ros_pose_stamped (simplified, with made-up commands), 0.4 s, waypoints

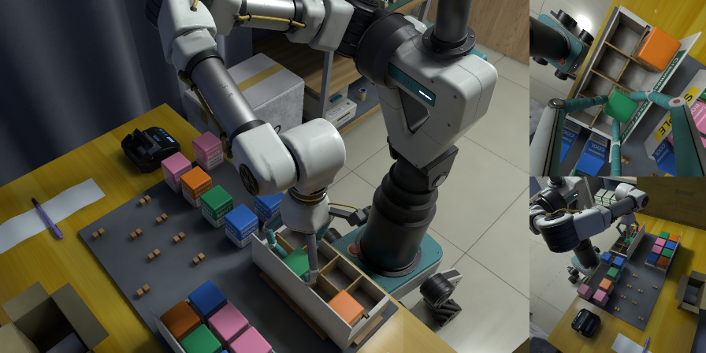R 420 88 88, -1 0 -100, 99 16 -1, 49, tips 0 -27 198, 31 14 199, -30 14 199. Base. Camera 708 423 822, -35 -56 -75, -84 54 -1
pose: {position: {x: 0.4202, y: 0.0881, z: 0.0878}, orientation: {x: -0.649, y: -0.761, z: 0.002, w: 0.002}}
gripper: {position: 0.0494}
thumb: {thumb_x: 0.0000, thumb_y: -0.0265, thumb_z: 0.1983}
index: {index_x: 0.0306, index_y: 0.0141, index_z: 0.1991}
middle: {middle_x: -0.0301, middle_y: 0.0136, middle_z: 0.1994}
base: {forward: 0.0000, left: 0.0000, turn_left: 0.000}

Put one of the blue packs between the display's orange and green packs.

pose: {position: {x: 0.4118, y: 0.0569, z: 0.1155}, orientation: {x: -0.649, y: -0.761, z: 0.002, w: 0.002}}
gripper: {position: 0.0634}
thumb: {thumb_x: 0.0000, thumb_y: -0.0365, thumb_z: 0.1993}
index: {index_x: 0.0353, index_y: 0.0184, index_z: 0.1991}
middle: {middle_x: -0.0345, middle_y: 0.0181, middle_z: 0.1994}
base: {forward: 0.0001, left: 0.0000, turn_left: 0.000}
